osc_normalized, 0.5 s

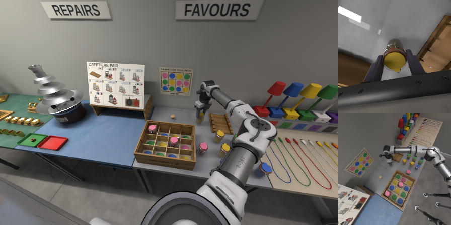R 877 -6 862, 0 0 -100, 74 -67 0, 49. Base. Camera 250 26 1413, 70 23 -67, 31 -95 0

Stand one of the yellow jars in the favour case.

[-0.154, 0.113, 0.570, 0.001, -0.003, -0.242, 0.30, 0.000, 0.000, 0.000]
